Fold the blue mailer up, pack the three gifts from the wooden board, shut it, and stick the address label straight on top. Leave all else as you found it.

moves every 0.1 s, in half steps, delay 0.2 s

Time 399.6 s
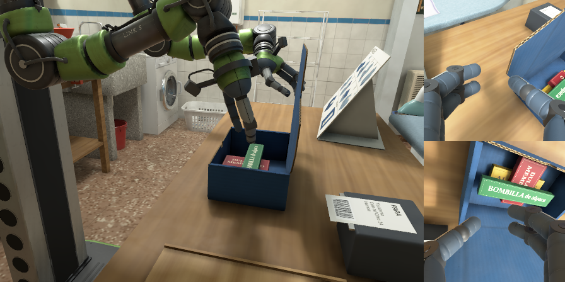C521 R516546382532592523490479597032t500475645i512524647m488524646e415519401 L555542451549553431419500442033t500525646i512476647m488476646e455515509

R482486434559612487500
R488486435563608478500
R498488436569604474500
R503488439575600475500
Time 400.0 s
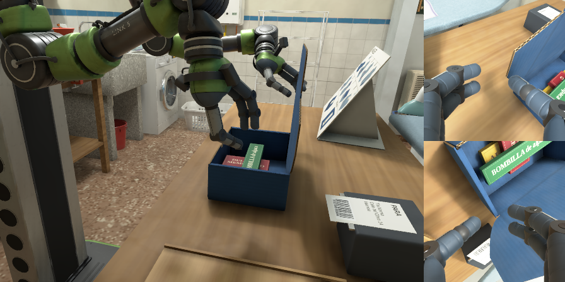C521 R513544371553582523551448569032t500475645i512524647m488524646e416519397 L555542451549553430418500443033t500525646i512476647m488476646e456514509

R508488443582596479500
R512488444588592486500
R519486447595584495500
R522490451594574502500
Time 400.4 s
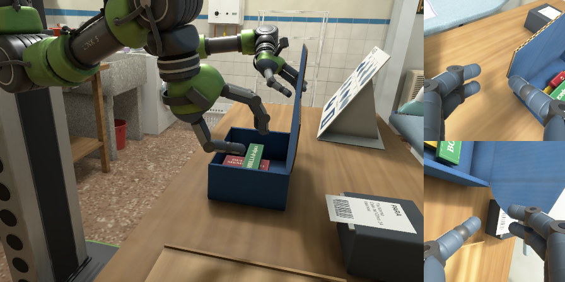C521 R515542360576562516563423500032t500475645i512524647m488524646e412519393 L555542451549553430418500443033t500525646i512476647m488476646e456514509

R516492466568548502500
R507496483536524502500
hold
hold
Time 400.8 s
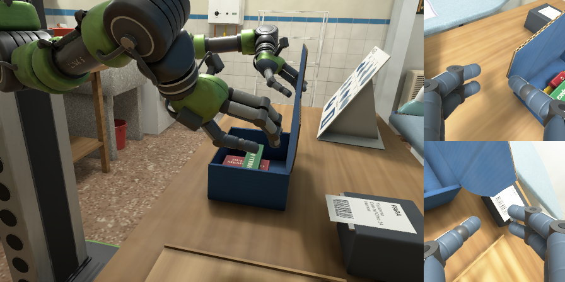C521 R519540352583555513551438440032t500475645i512524647m488524646e414518387 L555542451549553431418500443033t500525646i512476647m488476646e456514509

hold
hold
hold
R499500502
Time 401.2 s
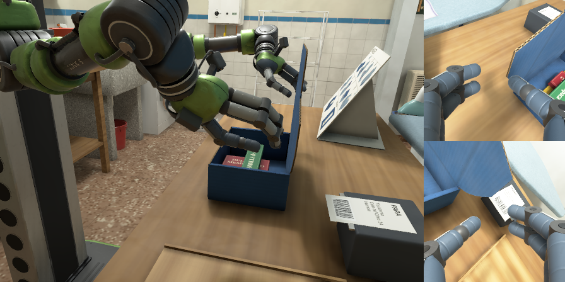C521 R519540352583555513550440438032t500475645i512524647m488524646e414517386 L555542451549553431418500443033t500525646i512476647m488476646e456514509

R498500504
hold
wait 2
R518500492540518508500
R538502485578534517500
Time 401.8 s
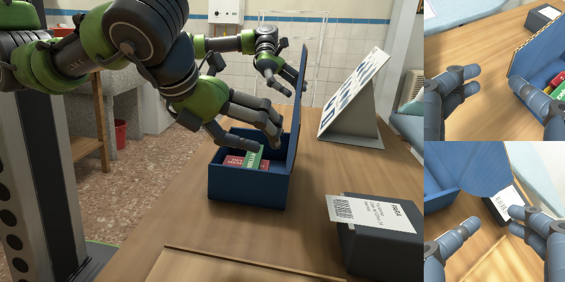C521 R519540353583555513550439438032t500475645i512524647m488524646e414517386 L555542451549553431418500443033t500525646i512476647m488476646e456514509

R558508485600542524500
R563514493597538522500
R546512499567524515500
R521504502534512507500
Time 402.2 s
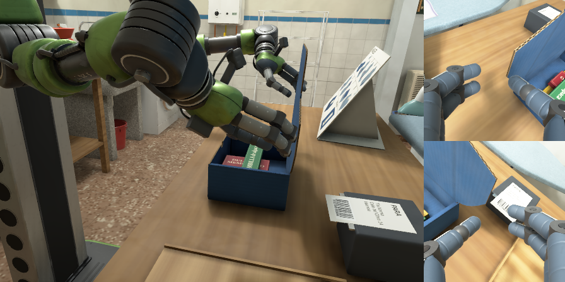C521 R524541351581555520542470414032t500475645i512524647m488524646e420514380 L555542451549553431418500443033t500525646i512476647m488476646e456514509

hold
hold
hold
R501498520499492497500 L497500481500508500500
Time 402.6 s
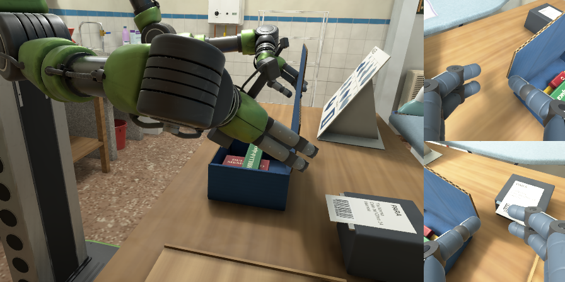C521 R531543351580554528533500405032t500475645i512524647m488524646e425510375 L555542450549553431418500443033t500525646i512476647m488476646e456514509

R502500538500486496500t500504500i500496500m500496500 L494502463500516500500t500495500i500504500m500504500
R506500550500482496500t500505500i500495500 L491500449500520500500i500505500
R507500551499482497500m500496500 L487500452500520500500t500499500i500501500m500501500
R505498535t500505499i500496499m500496499 L489498468t500494498i500504499m500504499
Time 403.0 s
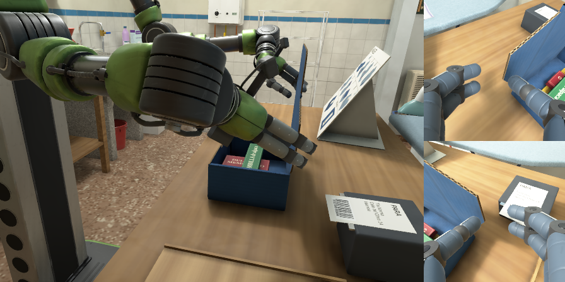C521 R531542354579553530536499407030t500476645i512523647m488523646e426510375 L555542448546553429416500446031t500524646i512477647m488477646e458513508

Rt500501500i500499500m500498500 Lt500499500i500502500m500502500
Lt500496499i500503500m500503500
Rt500503501i500497501m500501501 L497496501t500499501
Rt500504500i500496500m500501500 Lt500496500i500504500m500504500
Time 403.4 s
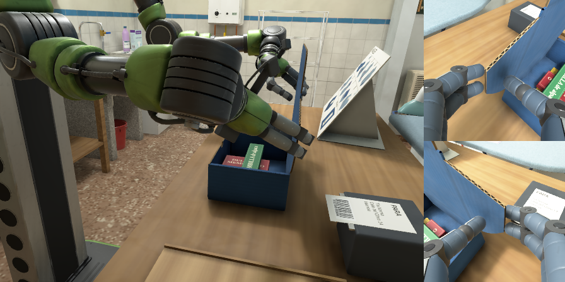C521 R532543360577552536543499410020t500481645i512518646m488519646e427510377 L553543441540553425411500454021t500519645i512481646m488481646e461512505

Rt500505500i500495500 Li500505500m500504500
Rt500505500i500494500 Lt500495500m500504500
Rt500505500i500495500 Lt500496500i500505500m500505500
Rt500505500i500495500 Lt500496500i500505500m500505500
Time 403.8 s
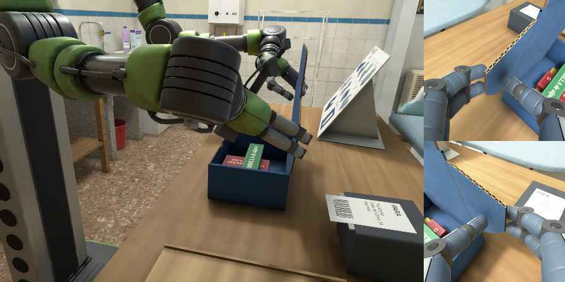C521 R532543360577552536543499410016t500484645i512515647m488521647e427510377 L553542441540553425411500454015t500516645i512484646m488483646e461512505

Rt500505500i500494500 Lt500501500i500505500m500499500
Rt500505500i500494500 Lt500501500i500505500m500499500
Rt500505498i500496498m500497499 Li500505500
R499498502t500514493i500488494m500489497 Li500505500
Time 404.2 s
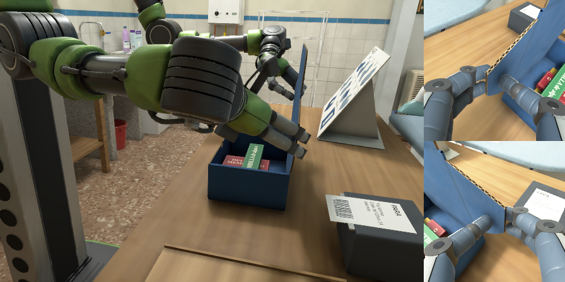C521 R532543360577552536543499410009t500490646i512511647m488521646e427510377 L553542441540553425411500454009t500513646i512490647m488486647e461512505

Rt500522487i500482490m500482494 Lt500491496i500505497m500508497
Rt500522486i500480489m500483493 Lt500481491i500512493m500516493
Rt500520488i500479489m500483493 Lt500480490i500514492m500518493
Rt500518490i500479489m500484494 Lm500515494
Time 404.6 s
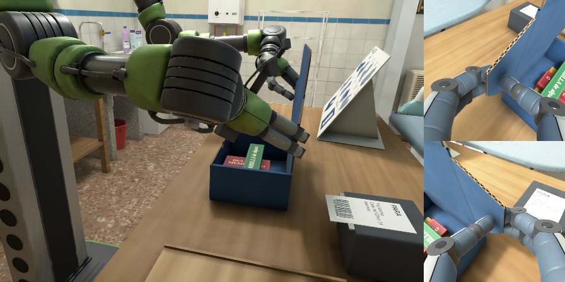C521 R532543360577552537543499410002t500494644i512509647m488517646e427510376 L553542441540553425411500454005t500513645i512495646m488486647e461512505

Lt500481490i500515492m500516493
hold
Lt500481490i500516492m500516493
hold
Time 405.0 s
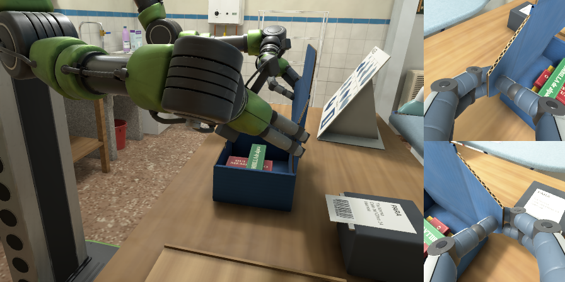C521 R532543360577552537544499410000t500496643i512508647m488515645e427510376 L553542441539553425411500454000t500509643i512496645m488489645e461512505

hold
R495496502500510500500 L493498501500488500500
R491496505502518501500 L486498498500478500500
R479498513502526501500t500517490i500478488 L469498496500468500500
R469498522500532500500 L457498495500462500500
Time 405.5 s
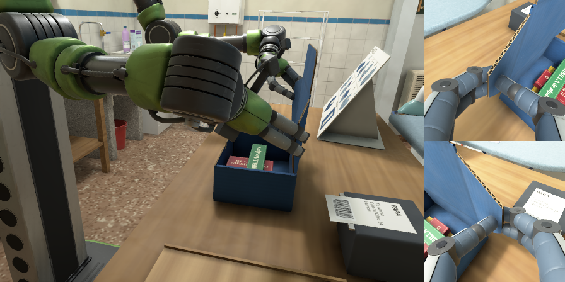C521 R532543360578552535541499409000t500496643i512508647m488515645e427510377 L553542441542553426413500451000t500509643i512496645m488490645e460512505

R460498534499536497500 L446498489498458499500
R459500542500538496500 L443500481499456497500
R463502550500538494500 L441502474498454495500
R467504555499536491500t500516492 L444506468497454492500
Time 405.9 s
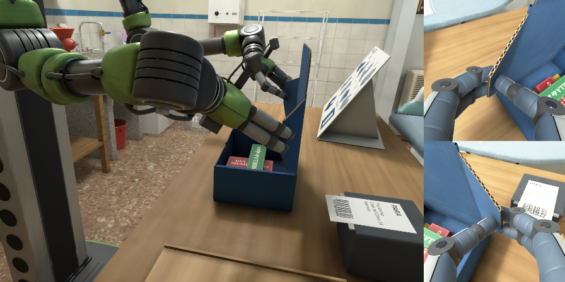C521 R527543364583553519523499403000t500496642i512507647m488514645e417517385 L546542440558553438426501432000t500508643i512496645m488490645e445518506

R472508558498536488500 L448508464494456489500i500517490
R476510559498534484500i500478487m500489495 L451512461495458487500
R481512557499532482500 L458514461493460484500i500519490m500511495
R486514550499526480500i500476487m500491497 L462516465492466482500
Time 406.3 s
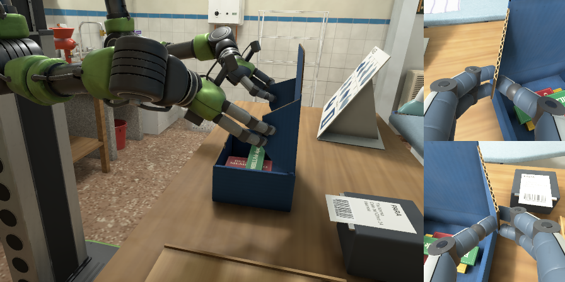C521 R522544372587549499500498400000t500496643i512509647m488512644e401522398 L538543435575549456448502414000t500508643i512495645m488493644e427522508

R484520539497518475500 L466520473490476477500
R482526527494510472500i500474486m500493498 L468526483490486472500i500521489m500508496
R477532519492504467500 L468534493491496468500
R476536512490502466500 L470538501492500467500
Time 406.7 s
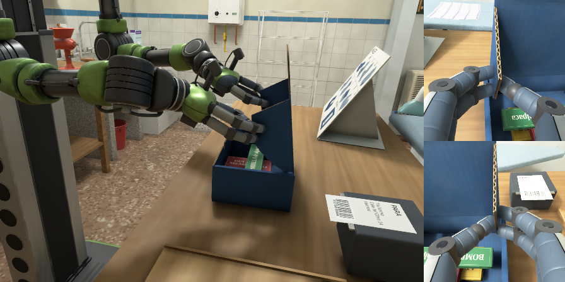C521 R519546379592537485484498401000t500495644i512510647m488510644e388523406 L532545430588537470467502406000t500508643i512493645m488494644e418523511

R477538508490498466500 L474542505495502465500
R479538504489496468500t500518489i500473485m500495498 L477544508497504466500
R483538500489494469500 L484542508499506470500
R486534498487494473500 L487538510501506472500
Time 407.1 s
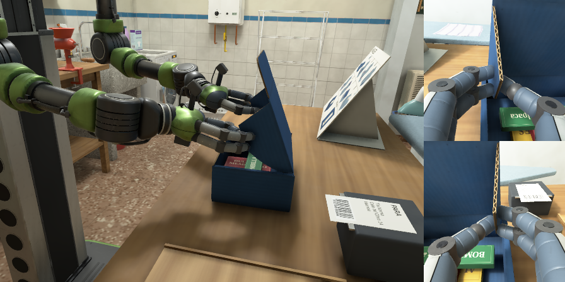C521 R515551381597517482482497402000t500495644i512510647m488509644e382523409 L528551430594517470469503405000t500509643i512493645m488495644e414523515

R492522499490496481500 L493528508501504481500m500507497
hold
hold
hold
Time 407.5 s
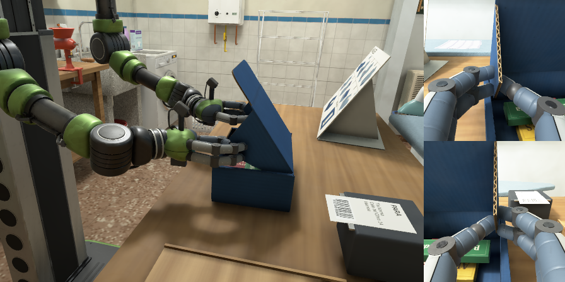C521 R513556380599501483483494402000t500495644i512510646m488509644e383523409 L526555432594502467467507406000t500509643i512494645m488494644e414523515

R500498504
Lt500485492i500516492m500505498
Lt500495498i500506498m500502499
Lt500501500i500499500m500499500
Lt500502500i500498500m500498500
Lt500503500i500498500m500497500
Lt500504500i500498500m500496500
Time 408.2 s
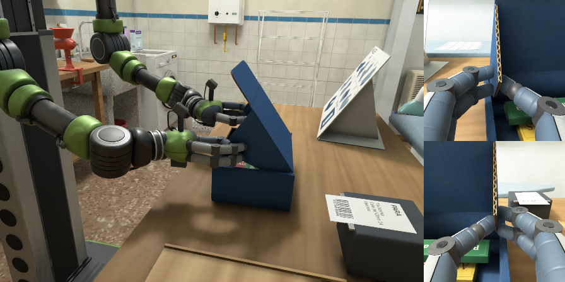C521 R513556380599501483483494402000t500495644i512510646m488510644e384523408 L526556432594502467467508406000t500510644i512492645m488493644e414523515

Lt500511501i500487500m500487501
Rt500517490i500473484m500496498 Lt500511501i500485500
Lt500508501i500485500m500490501
Lt500504501i500495501m500495502
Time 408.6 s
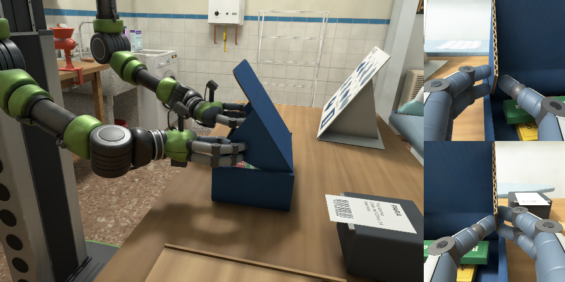C521 R513556380599501483483494402000t500495644i512510646m488510644e384523409 L526556432594502467467508406011t500515644i512486646m488487645e414523514

L492498503501502498500t500506501i500497501m500494501
L459492511511508485500t500509501i500495501m500491501
L422484522524514469500t500508500i500495500
L404472528545524443500
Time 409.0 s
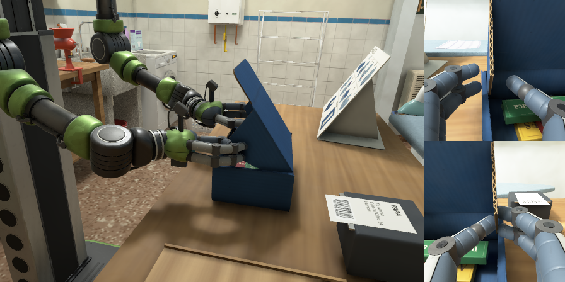C521 R513556380599501483483494402000t500495644i512509646m488510644e384523409 L526556431594502466466508406032t500524645i512474646m488477646e414523514

L413458529560532421500
L429446525568534407500
L442438520571534401500
L455430510569534399500
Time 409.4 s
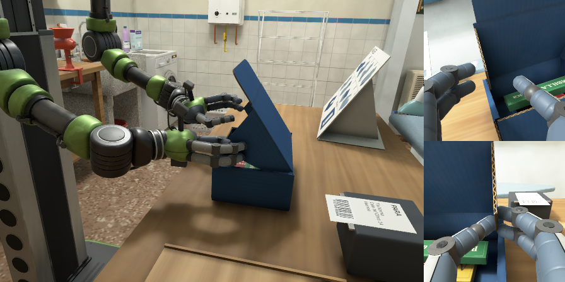C521 R513556380599501483483494402000t500495644i512509646m488510644e384523409 L512551435587484453462540416045t500532645i512470647m488470647e404522521

L469422502569534399500
L483418495568534398500
L490416492568532398500
L496416490568532398500
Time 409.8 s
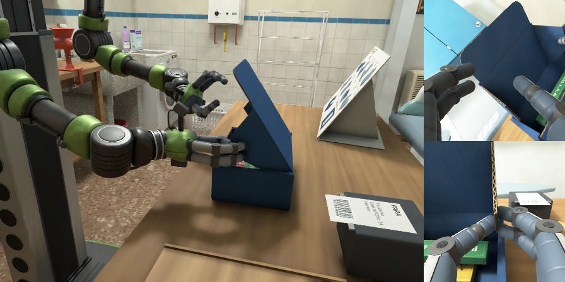C521 R513556380599501483484494402000t500495644i512509646m488510644e384523408 L503539437557465426489586450046t500532645i512469646m488470647e397521521

L496416488569532401500
Ri500472484m500497500 L497414486571534401500
L499416482572534402500
L509422471574534403500
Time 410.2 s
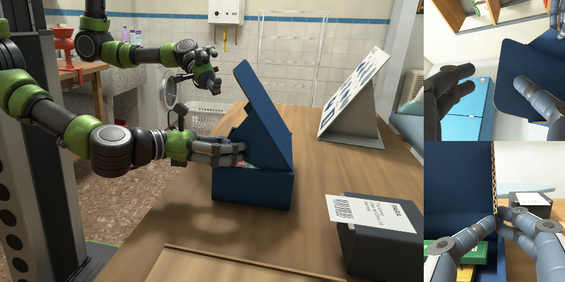C521 R513556380599501483483494402000t500495644i512509646m488510644e384523408 L500524435519477405541590486046t500532645i512469646m488470647e401522518

L521434459575536405500
L539452442579538411500
L547470437580538420500
L539484453559526446500
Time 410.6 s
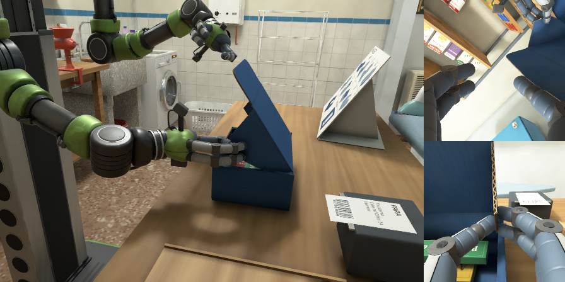C521 R513556380599501483483494402000t500495644i512509646m488510645e384523408 L501512430495519402585552506046t500532645i512469646m488470647e414523514

hold
hold
hold
hold
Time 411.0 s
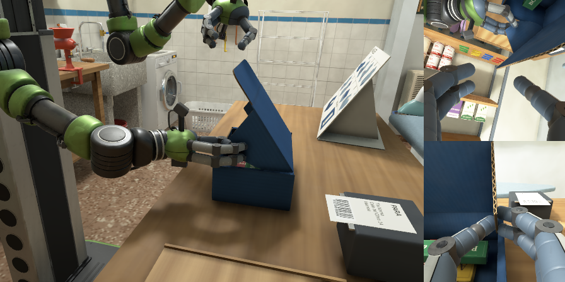C521 R513556380599501483484494402000t500495644i512509646m488510645e383523409 L508509421493556417599516502046t500532645i512469646m488470647e431522504

L523498470535512478500
L546498439571524458500
L564498418601534455500
L566504417609532465500
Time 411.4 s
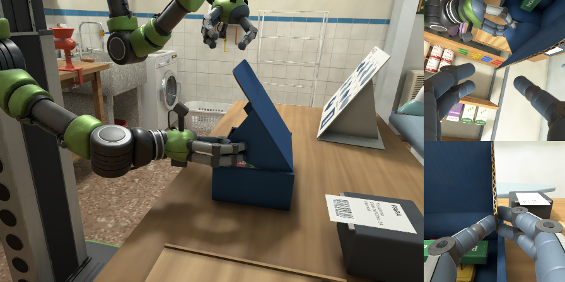C521 R513556380599501483484494402000t500495644i512509646m488510645e384523408 L509509421494560420599512501046t500532645i512469646m488470647e433521502

L567520430603526481500
L562534448586518496500
L543530474556510501500
L520516493527504502500
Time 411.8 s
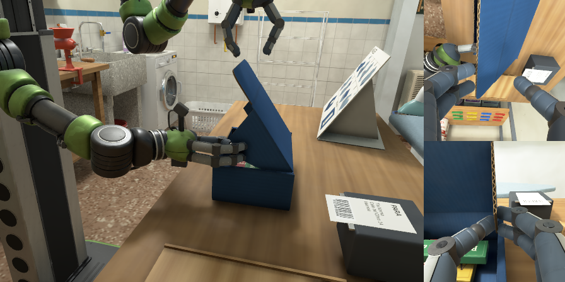C521 R513556380599501484484494402000t500495644i512509646m488510645e383523409 L521512407501596471598494482046t500532645i512469646m488470647e453508477

hold
hold
Rt500517491i500472483
hold
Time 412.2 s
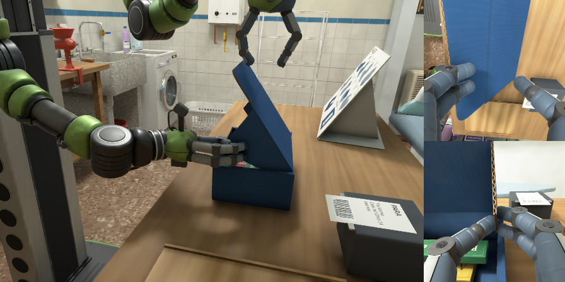C521 R513556380599501484484494402000t500495644i512509646m488510645e383523409 L526516404499600496597500477046t500532645i512469646m488470647e458500467

L491508507
L479518515498498499500
L467528517
L462536515
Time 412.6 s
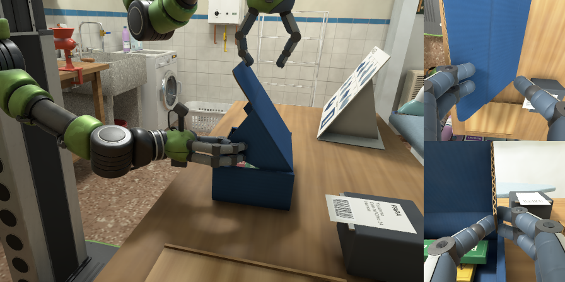C521 R513556380599501484484494402000t500495644i512509646m488510645e383523409 L526517405499600496597500477046t500532645i512469646m488470647e458500467

L463542511
L468548509501500498500
L475552507500500494500i500498501m500499500
L483552506498500488500m500498500
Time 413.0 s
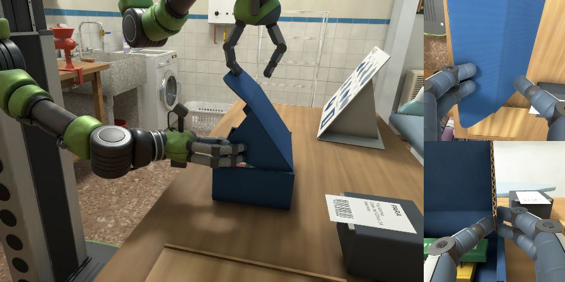C521 R513557380599501484484494402000t500495644i512509646m488510645e383523409 L520523407499600495598500478045t500532645i512471646m488470647e453505471

L489544506494500478500i500497501
L491532505493500469500i500496501m500497500
L494522504491500464500
L497520503492500462500i500495502m500499500
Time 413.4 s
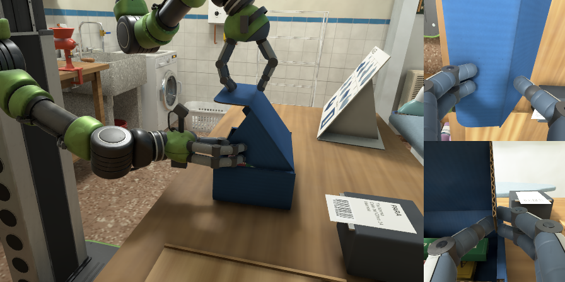C521 R513557380599501484484494402000t500495644i512509646m488510645e384523409 L518530407508599494597491478045t500532645i512471646m488470646e447510476

L502524501491500464500i500495502
L507530499492500471500i500495502m500501500
L514532497497500486500
L520532498501500503500
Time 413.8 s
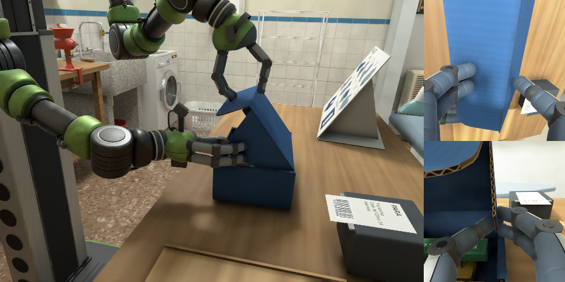C521 R513557380599501484484494402000t500495644i512509646m488510645e384523408 L518533407529595489593470479046t500532645i512470646m488468646e439515482

L525530497503500514500
L525528497504500523500
L523526496506500537500
L522522498511500548500i500501500
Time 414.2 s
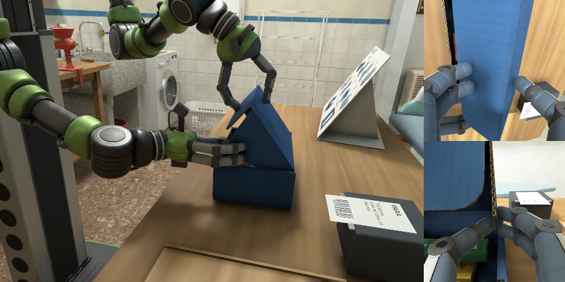C521 R513557380599501484484494402000t500495644i512509646m488510645e384523408 L521539406527596489593472479048t500532645i512466648m488469646e439515483

L515514500508500538500i500502499
L506506502504500521500i500503499m500501501
Lt500497500i500504499m500502500
Lt500494499i500506499m500505500
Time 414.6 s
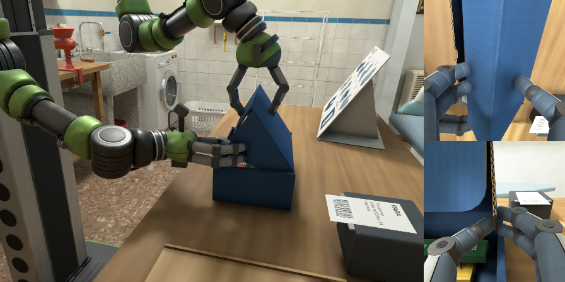C521 R513557380599501484484494402000t500495644i512509646m488510645e384523408 L524542406503600495597496478050t500533645i512465647m488467646e449509476

hold
Rt500514493i500478488m500498499 Lm500505499
Rt500505498i500492497m500499500 L499502502t500494499
Rt500499500i500501500m500501500
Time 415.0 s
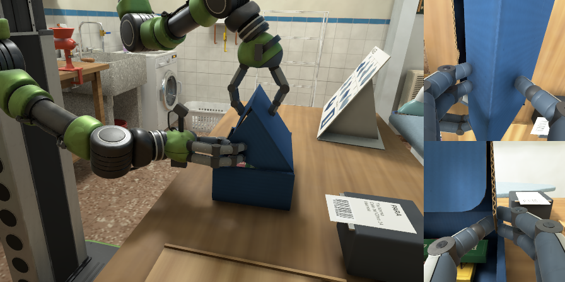C521 R513557380599501484484494402000t500495644i512509646m488510645e383523409 L524542406502600495597497478048t500533645i512467647m488468647e450509475

Rt500498500i500502500m500502500 Li500504499
Rt500497500i500503500m500504500
Rt500496500i500503500m500505500
Rt500485500i500511500m500513501
Rt500486501m500510501
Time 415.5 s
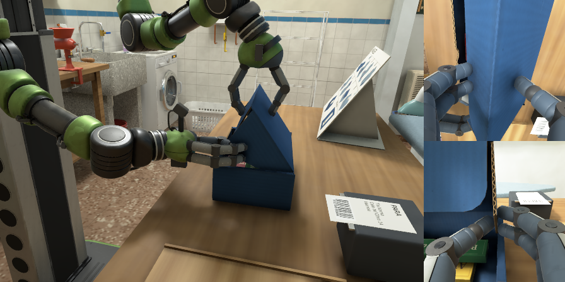C521 R513556380599501484484493402003t500492644i512512646m488512645e383523409 L524542406502600495597497478048t500532645i512467647m488468646e450508475

Rm500506501
Rt500495501
R490498503500502500500
R443494507500516500500t500499500
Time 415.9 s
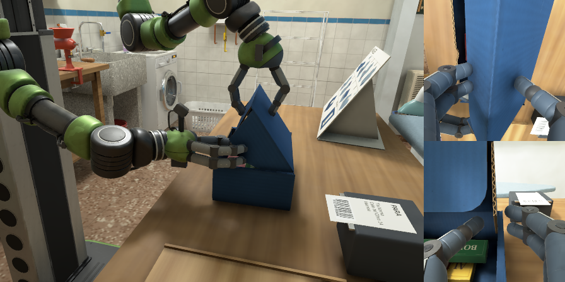C521 R513556380599501484484493402027t500478645i512521646m488522646e384523409 L524542406502600495597497478048t500532645i512467647m488468646e450508475

R397490503500532500500
R390486468500552500500 Lm500505499
R418484432498564499500
R456490434498550499500 Li500503500
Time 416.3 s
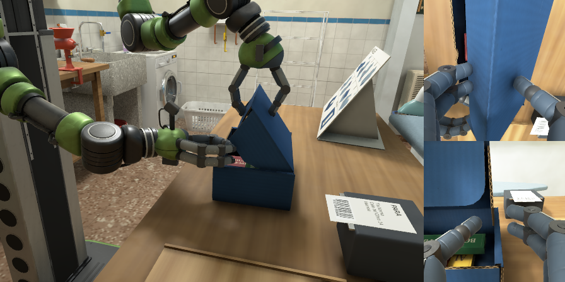C521 R505556380597501476476493403029t500476646i512523646m488523646e375522413 L525542406502600495598497478047t500531645i512467647m488468646e450508475

R483498463 Lm500504499
hold
hold
Lt500497500
